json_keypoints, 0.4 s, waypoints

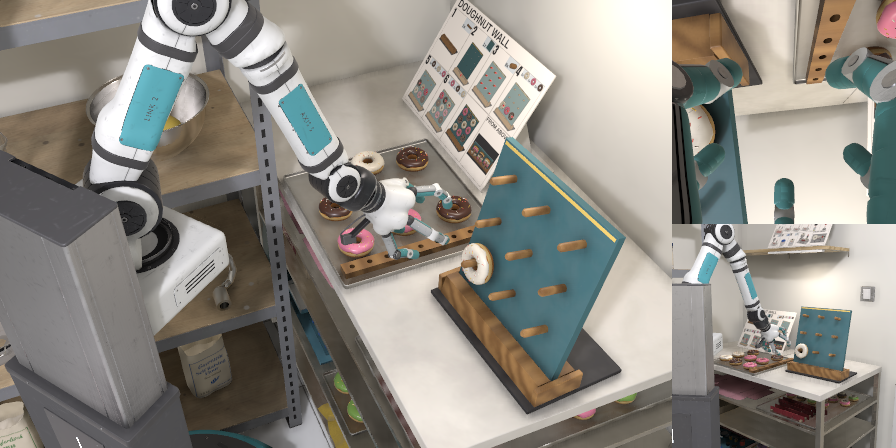R 462 -328 143, 61 -37 -70, 77 7 63, 99, tips 0 -58 146, 55 -18 147, 34 47 147, -33 47 146, -55 -18 146. Base. Camera -563 -835 1146, 62 43 -66, 54 -84 -3
{"arm": {"points": [389.8, -283.1, 227.1, 416.2, -331.9, 105.1, 508.6, -323.8, 180.4], "thumb": [0.0, -58.0, 146.5], "index": [54.9, -17.7, 146.7], "middle": [33.9, 46.8, 146.6], "ring": [-33.5, 46.6, 146.5], "little": [-54.8, -17.7, 146.5]}, "base": [0.0, 0.0, 0.000]}

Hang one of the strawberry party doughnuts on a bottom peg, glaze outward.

{"arm": {"points": [492.0, -242.5, 237.5, 470.8, -257.4, 105.8, 582.3, -278.2, 144.9], "thumb": [0.0, -58.2, 146.5], "index": [55.6, -17.8, 146.7], "middle": [34.7, 47.2, 146.6], "ring": [-33.7, 46.8, 146.5], "little": [-55.2, -17.7, 146.5]}}
